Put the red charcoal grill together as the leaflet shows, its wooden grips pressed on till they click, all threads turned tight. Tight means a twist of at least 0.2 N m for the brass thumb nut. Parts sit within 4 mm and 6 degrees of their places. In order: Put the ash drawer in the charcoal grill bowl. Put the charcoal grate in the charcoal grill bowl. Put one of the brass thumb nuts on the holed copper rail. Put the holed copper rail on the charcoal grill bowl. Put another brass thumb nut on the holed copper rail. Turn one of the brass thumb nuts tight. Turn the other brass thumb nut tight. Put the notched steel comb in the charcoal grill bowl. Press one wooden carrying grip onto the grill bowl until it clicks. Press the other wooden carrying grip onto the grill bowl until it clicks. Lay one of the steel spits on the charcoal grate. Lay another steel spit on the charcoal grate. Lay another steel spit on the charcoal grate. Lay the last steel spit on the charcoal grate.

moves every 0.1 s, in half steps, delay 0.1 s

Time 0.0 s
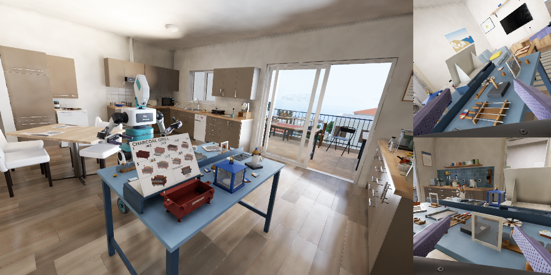C514 R330614615598507480479514403128e235627696 L414599706495507400409541508128e366638806

hold
R500494500 L500494500
R500480500e500482500 L500480500e500482500
R500466500e500464500 L500464500e498464499
R500456500e498456499 L500456500e502456501
R500452500e497458497 L500452500e506458502
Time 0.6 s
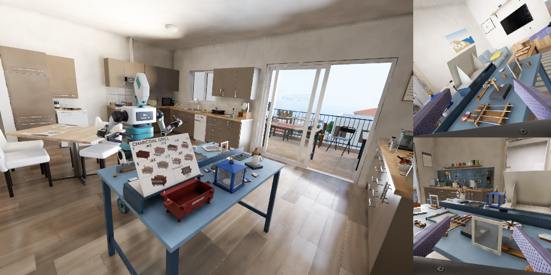C514 R330608615598507480479514403128e235623696 L414593706495507400409541508128e367634806

R500454500e499460497 L500454500e504458501
R500462500e502460501 L500462500e496460499
R500476500e506464507 L500476500e488466498
hold
hold
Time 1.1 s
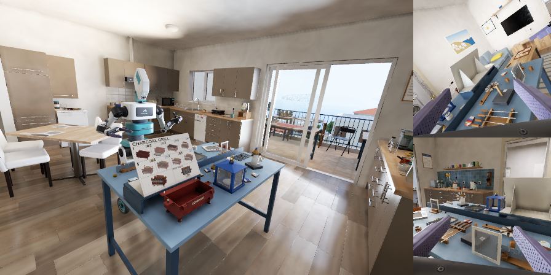C514 R330598615598507480479514403128e235612696 L414583706495507400409541508128e367623806

hold
hold
hold
Le500508489
Le498524461
Le498534437
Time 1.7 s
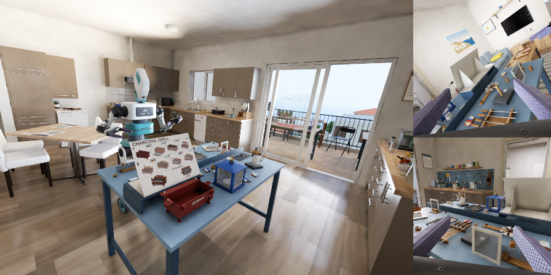C514 R330598615598507480479514403128e235611696 L414583706495507400409541508128e366624805

Le500536427
Le503532426
Le504522439
hold
hold
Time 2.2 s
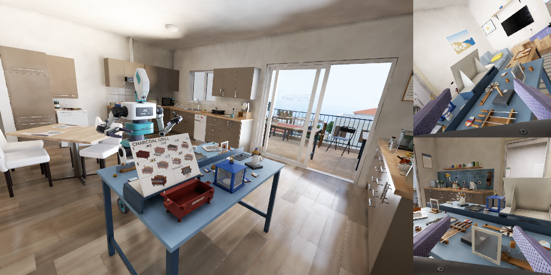C514 R330598615598507480479514403128e235611696 L414583706495507400409541507128e366632786

hold
hold
R504498501501498498500
R508494507501494498500
R514490514500490496500
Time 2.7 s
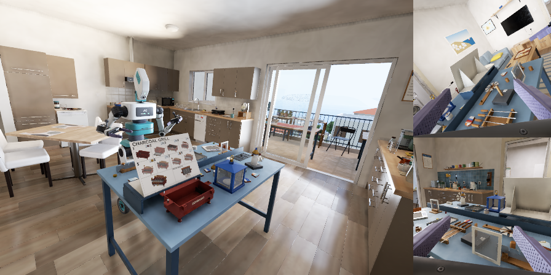C514 R331598616598506481480514403128e235612695 L414583706495507400409541508128e367632786

R519488518500488494500e497506480
R524484522501484492500e494506472
R525478529502480490500e493508463
R530474535502476488500e492508459
R529472541501472485500e495508451 L500500500
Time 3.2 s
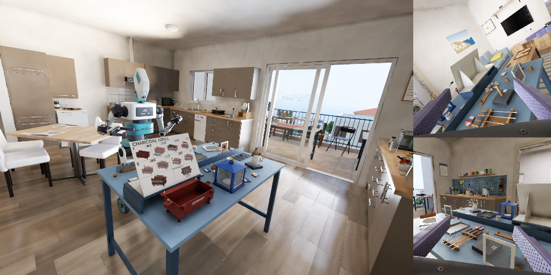C514 R336594621600500494494516401128e234613689 L414583706495507400409541508128e367632786

R529470547501468485500e495510445
R525468552503464486500e495508436
R521464557503460486500e495504430
R516462560501460485500e499502425
R509458561496458483500e501500419
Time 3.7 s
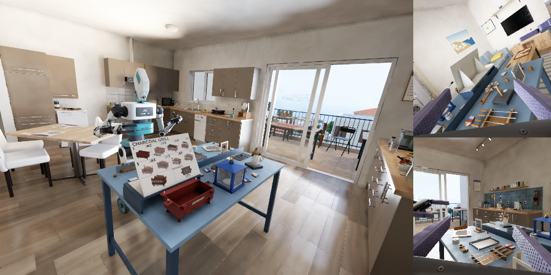C514 R343585635596486526528517405128e232615673 L414583706495507400409541508128e366632786

R498448557481458478500e509500409
R483436545455466468500e520500407
R469432531430478454500e528502416
R462434522416488445500e534502427
R461440517413494443500e538504433
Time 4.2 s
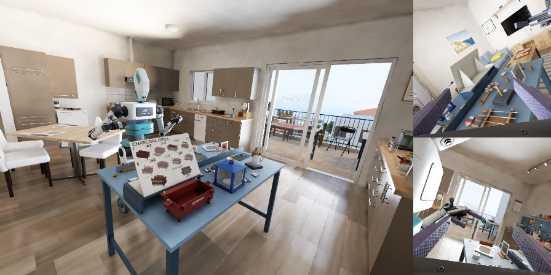C514 R340568649574480564556466425128e238616645 L414583706495507400409541508128e366632786

R468452518423494449500
R483472517446488469500e551504438
R506488513476484495500e557502440
R525502512499484519500e562500444
R537508514510486536500e565498448
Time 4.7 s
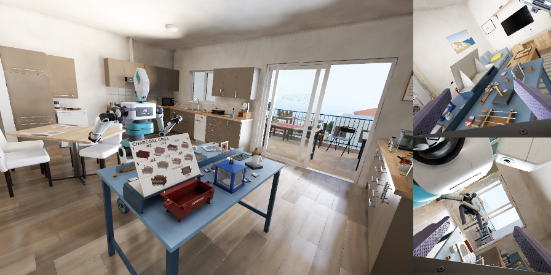C514 R336559653562497578547421460128e253616628 L414583706495507400409541508128e367632786

R541510516511488543500e567492448
R541512516508490546500e565484448
R543516516505494549500e564476450
R544516515502498550500e562470451
R543516512498502551500e559464452
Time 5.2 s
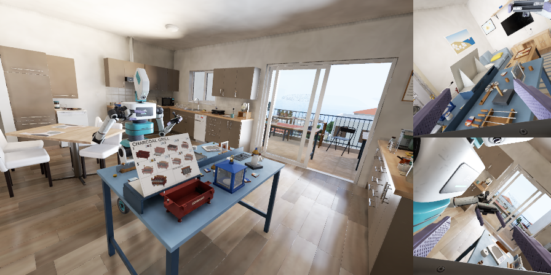C514 R347563658550517585579452462128e271610613 L414583706495507400409541508128e367632786

R541518509496506550500e556458455
R540520507493512551500e550454459
R540520502492518550500e547448462
R540522496490522550500e541444464
R538522491489526547500e538442467
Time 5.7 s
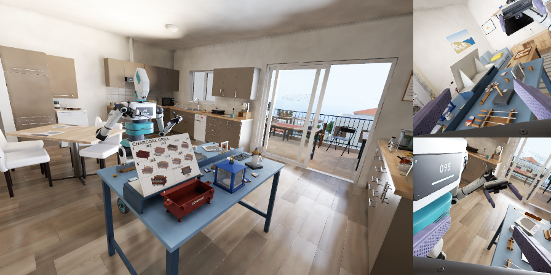C514 R359569660543545578589492455128e286596601 L414583706495507400409541508128e366632786

R536520484487530544500e533438470
R534518479486536542500e530436473
R530516471486540537500e524432477
R528514466485542533500e518434481
R528510459484544530500e516436485
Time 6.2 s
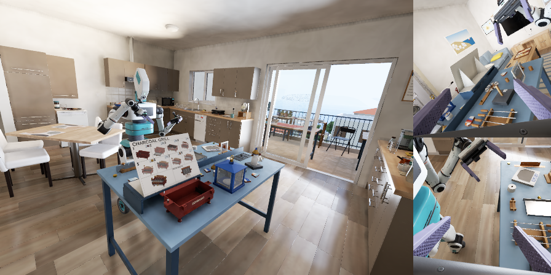C514 R368574654541572557567518428128e294578594 L414583706495507400409541508128e367632786

R525508456484546526500e513436488
R522504453485548522500e506440490
R517500449487548518500e503440493 Le500500496
R516494446486548514500e500442496
R512492445488546510500e499448497
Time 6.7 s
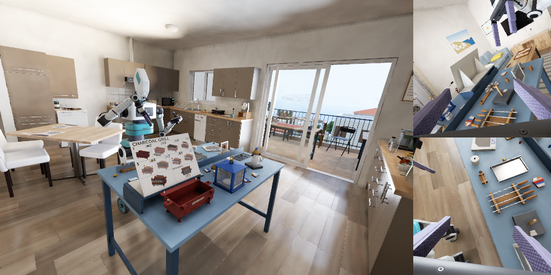C514 R375575641541587526525517405128e296561592 L414583706495507400409541508128e367632785

R510490446488544508500e496448500
R507488447489544506500e496452500 Le502502501
R504484450489542502500e495458502
R503482454489538500500e491464501
R499484457492534499500e492466503
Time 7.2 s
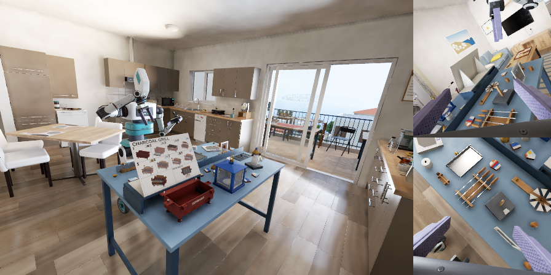C514 R377572626541591499482507402128e295549592 L414583706495507400409541508128e367632785

R500484460492530499500e492468503
R499484463493528497500e494474504
R499486470494524498500e496476505
R498486476496520499500e495482502
R498490482497514497500e495488502
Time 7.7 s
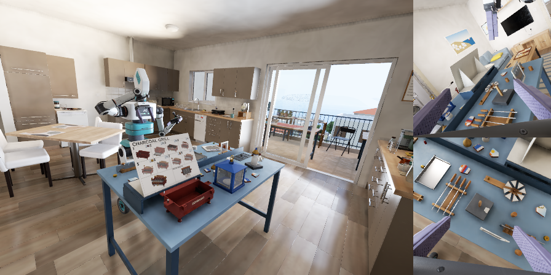C514 R377568616540590482456501410128e293542593 L414583706495507400409541508128e367632785

R497494486496510499500e497488503
R497494490498506499500
hold
R501500498500502500500
hold
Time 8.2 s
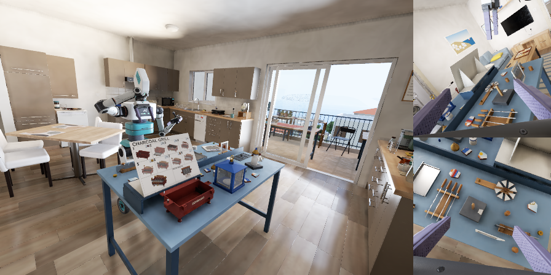C514 R376566614539589477450500413128e292540594 L414583706495507400409541508128e367632785

hold
L502500501
L515504501508502501500
L530508501517506500500
L544512502523508500500
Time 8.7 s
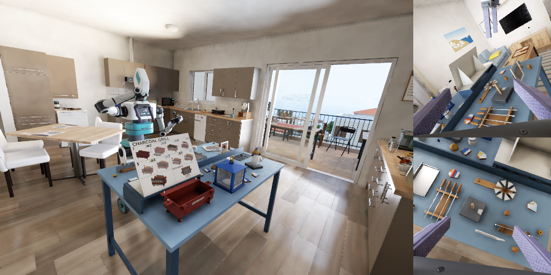C514 R376566613539589477449500414128e293540594 L416584706493511401409540511128e369632787

L554514504528508500500
L559514503530508501500
L558516505532510501500
L558516505532510499500
L558514505530508499500
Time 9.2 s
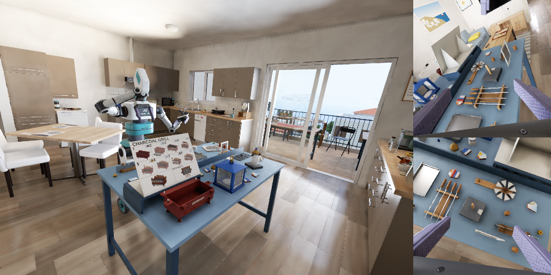C514 R376566613539589477449500414128e293540594 L433588707483541410411533532128e401615796

L560514506530508499500
L559514508530510499500
L557512507530508499500e564420501
L555512506528508500500e555424495
L545510506522506500500e541442488
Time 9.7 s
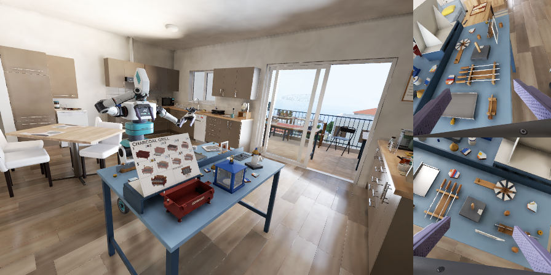C514 R376566613539589477449500414128e293540594 L449592709475565428415521549128e420594796

L530506505515502499500e526462488
L514504503509500499500e512480496
hold
hold
hold
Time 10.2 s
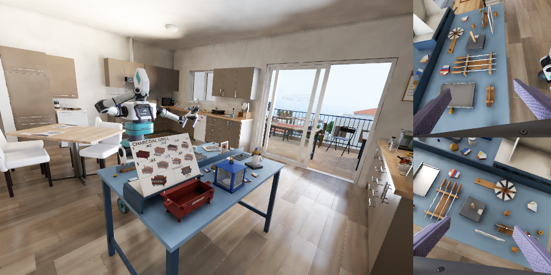C514 R376566613539589477449500414128e293540594 L453593710474570434416517551128e424589794

B501500499
B509500491
B524499476
R502502494 L502502494 B539499461
L504504491 B549498452
L502502494 B550498450
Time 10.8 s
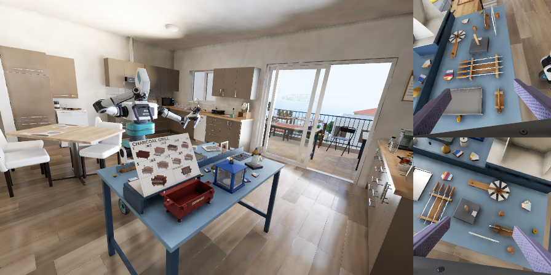C514 R375566604538589474444500417128e291540589 L459593694470570435419518557128e435589781

R498500499 B545498455
B533499466
L499498504 B517499482
R500498506 L499498508
hold
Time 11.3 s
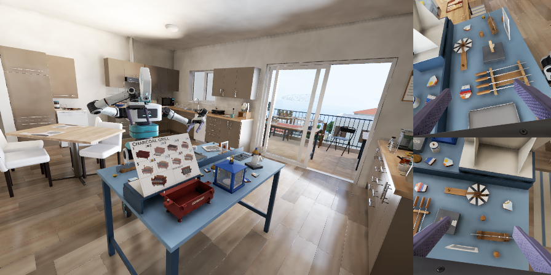C514 R373567580533589470432500426128e287540579 L469593658460570441429517568128e458589747

hold
L501500496
hold
hold
L501502503500500500490
